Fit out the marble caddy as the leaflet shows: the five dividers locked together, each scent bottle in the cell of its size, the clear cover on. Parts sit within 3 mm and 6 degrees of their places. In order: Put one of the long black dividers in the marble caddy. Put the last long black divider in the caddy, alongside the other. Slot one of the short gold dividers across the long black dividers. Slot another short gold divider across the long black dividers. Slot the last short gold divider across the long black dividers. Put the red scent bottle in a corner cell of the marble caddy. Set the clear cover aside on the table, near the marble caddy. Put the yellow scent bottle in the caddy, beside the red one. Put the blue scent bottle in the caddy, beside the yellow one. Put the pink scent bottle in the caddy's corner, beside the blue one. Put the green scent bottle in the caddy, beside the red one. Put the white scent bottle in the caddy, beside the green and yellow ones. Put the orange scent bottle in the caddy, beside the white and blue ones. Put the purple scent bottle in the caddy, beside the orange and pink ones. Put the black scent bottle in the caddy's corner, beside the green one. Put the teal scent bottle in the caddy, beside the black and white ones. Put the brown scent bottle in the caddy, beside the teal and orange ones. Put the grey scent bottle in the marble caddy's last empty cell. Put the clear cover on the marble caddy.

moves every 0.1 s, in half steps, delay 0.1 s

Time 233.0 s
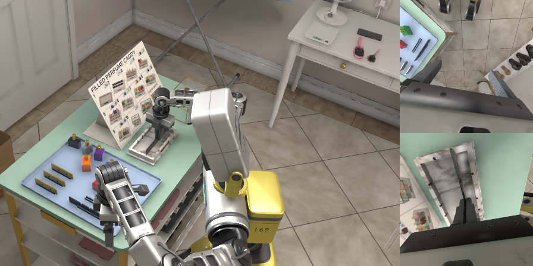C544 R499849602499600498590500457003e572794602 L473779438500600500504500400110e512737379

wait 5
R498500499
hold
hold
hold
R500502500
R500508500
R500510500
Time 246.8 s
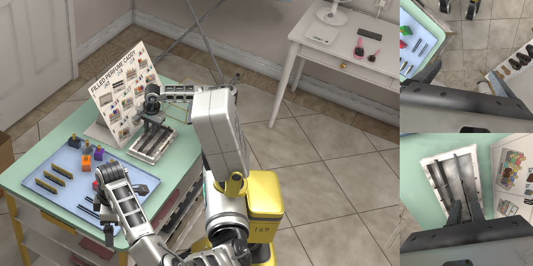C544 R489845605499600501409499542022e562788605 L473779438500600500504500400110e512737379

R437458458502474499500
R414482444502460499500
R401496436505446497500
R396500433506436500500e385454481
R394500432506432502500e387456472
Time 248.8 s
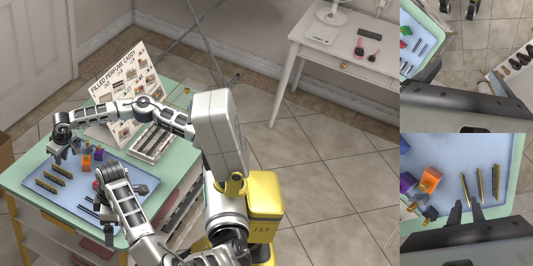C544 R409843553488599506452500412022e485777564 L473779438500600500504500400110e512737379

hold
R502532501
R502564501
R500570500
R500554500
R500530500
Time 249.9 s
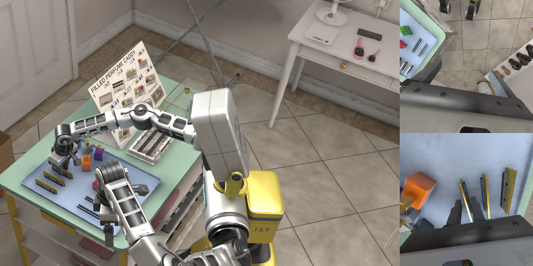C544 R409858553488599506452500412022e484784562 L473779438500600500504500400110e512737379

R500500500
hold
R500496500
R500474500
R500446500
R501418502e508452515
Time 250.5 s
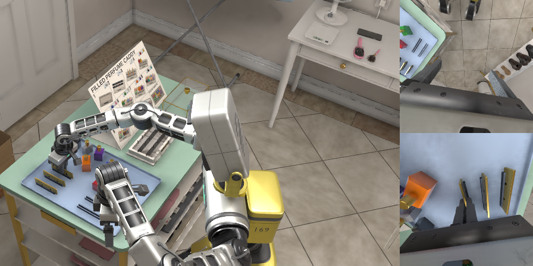C544 R409855553488599507452500412003e484783563 L473779438500600500504500400110e512737379

R509406506e513442520
R531422515500500500500e528446543
R557448528e546464568
R580472542e566476586
R600492552501498498500
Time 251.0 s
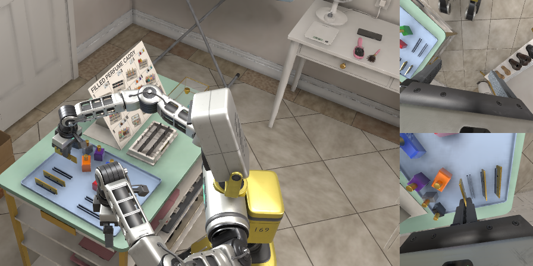C544 R416835556488599507452500412003e491770573 L473779438500600500504500400110e512737379

R611502557501496498500
R613502557
R613502557499498498500
R613502557499496498500
R613500557
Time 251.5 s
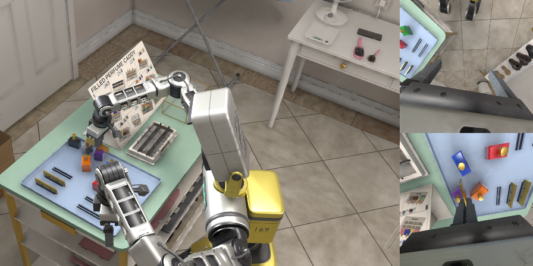C544 R448834573488599506454500411003e524772600 L473779438500600500504500400110e512737379

R613500557501498498500
R612502559501496498500
R610502559
R602506552e615560498
R587514546e596552489
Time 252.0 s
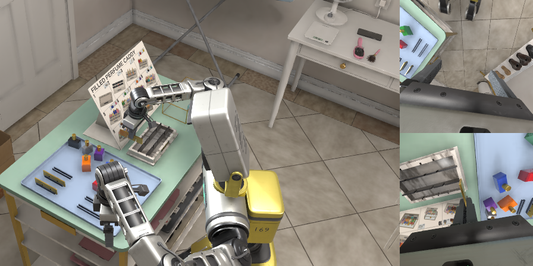C544 R475834586487599505457499410003e551783606 L473779438500600500504500400110e512737379

R560538533e568534487
R534556520
R514552508
R505538503
R500520500
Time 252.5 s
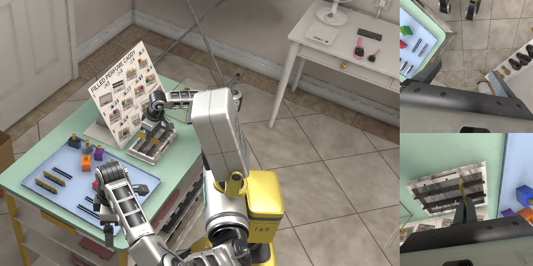C544 R490844594488599506457500410003e567791603 L473779438500600500504500400110e512737379

hold
R500500500
hold
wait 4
R500502500
R500506500501498502500
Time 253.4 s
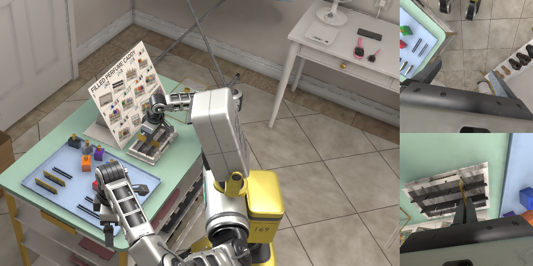C544 R490847594488599506457500410003e567791603 L473779438500600500504500400110e512737379

R500510500503498505500
R500510500503500505500
R500508500501502504500
R500506500501500502500
R500502500
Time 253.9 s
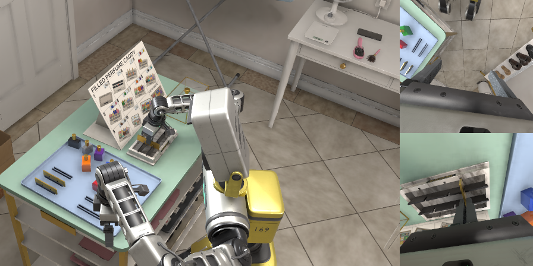C544 R490849594484599507457500410003e569791603 L473779438500600500504500400110e512737379

R500500500500500500500
hold
R500502500
R500506500
R500508500
hold
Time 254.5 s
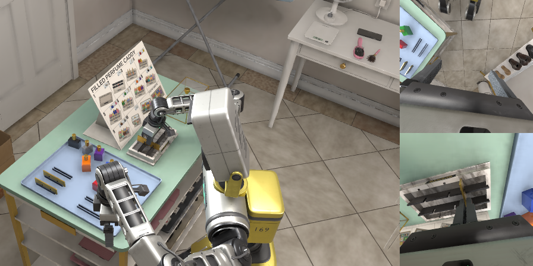C544 R490850594484598508457500410003e569791603 L473779438500600500504500400110e512737379

R500502500
R500504500497500495500
R500506500496500493500
R500508500
R500510500
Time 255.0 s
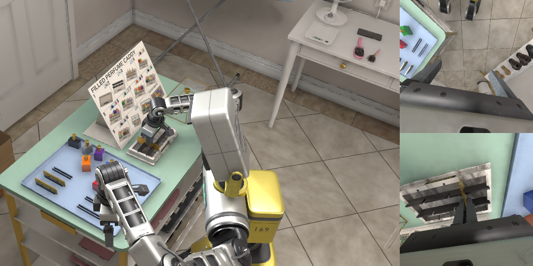C544 R490851594488599506457500410003e567790603 L473779438500600500504500400110e512737379

R500512500e496506499
R500512500
R500510500
R500512500
R500510500
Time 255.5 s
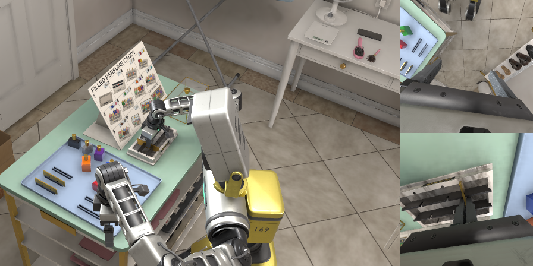C544 R490854594488599506457500410003e567791603 L473779438500600500504500400110e512737379

hold
hold
R502502501500500500519
hold
R500502500
hold
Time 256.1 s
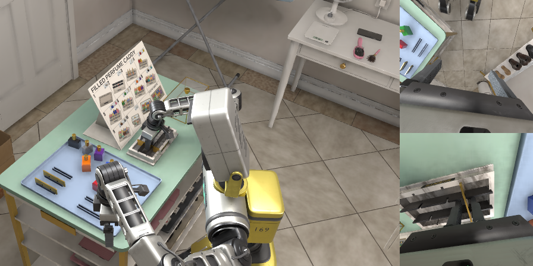C544 R490855594488599506457500410022e567791603 L473779438500600500504500400110e512737379

R500490500
R500462500
R496438499
R486428492e487502503
R470432481
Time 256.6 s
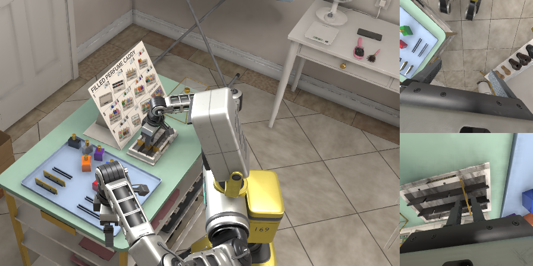C544 R489846594488599506457500410022e566791603 L473779438500600500504500400110e512736379

R444454468502500501500
R423478456501502502500
R406494448501502504500
R399498444503502505500
R398500441503502505500
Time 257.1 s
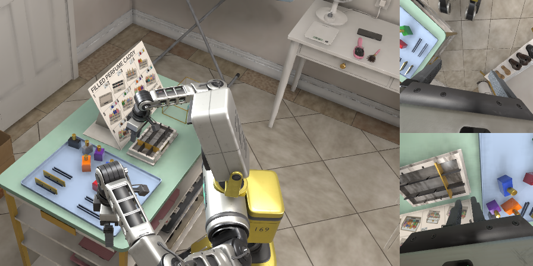C544 R473837584486599507456500410022e548782606 L473779438500600500504500400110e512736379

R396500441502502507500
R396500441502502507500e393458461
R398500441502502507500e392462448
R396498441502502507500
R396500441502502507500
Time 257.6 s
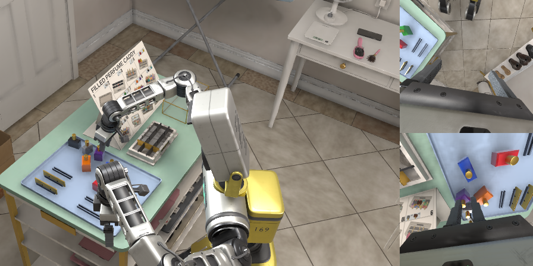C544 R444837568482598510454501411022e517770596 L473779438500600500504500400110e512736379

R395500443502502507500
R395500443502502507500
R398500441502502507500
R403502445
R417512455
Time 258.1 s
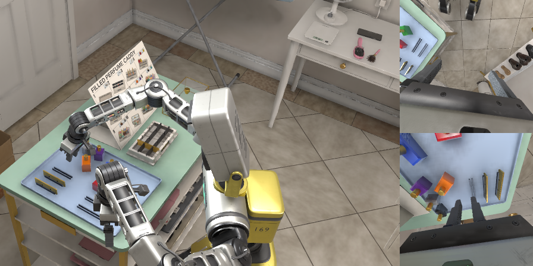C544 R416837552477597513452500412022e492769575 L473779438500600500504500400110e512736379

R437522466501500502500
R465526484
R486522496
R497512503
R499504502
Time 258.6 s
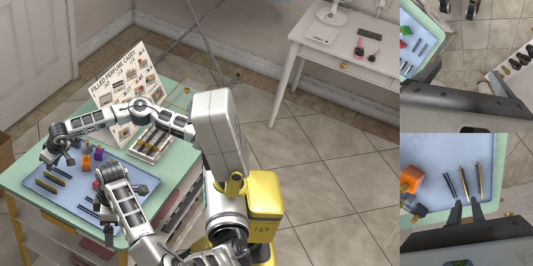C544 R402843544476596513452500412022e482776558 L473779438500600500504500400110e512736379

R499500502
hold
R499510502
R499538502
R500564500
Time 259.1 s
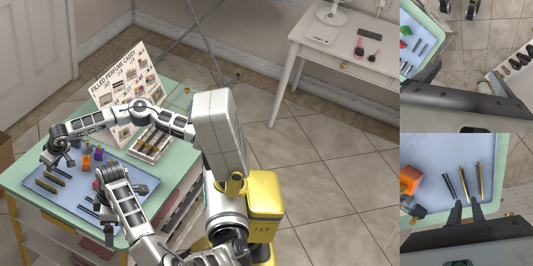C544 R402845544476596513452500412022e482776559 L473779438500600500504500400110e512736379

R500566500
R500550500
R500526500
hold
hold
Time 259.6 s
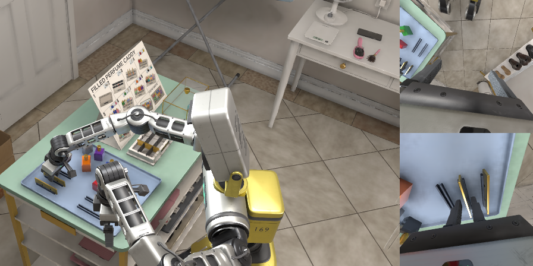C544 R402857544476596514452500412022e482784556 L473779438500600500504500400110e512736379

R500500500500500500478
hold
hold
hold
R500500500
R500482500
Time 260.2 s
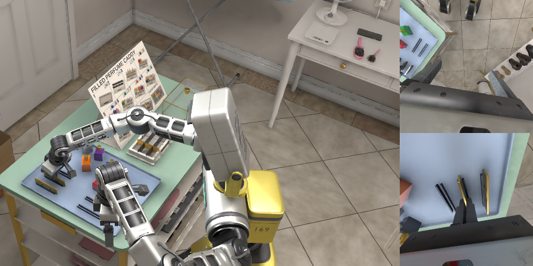C544 R402857544476596513452500412003e482784556 L473779438500600500504500400110e512736379

R500456500
R501428502
R505408503e511444520
R520414512500506500500e518442532
R540436527500512500500
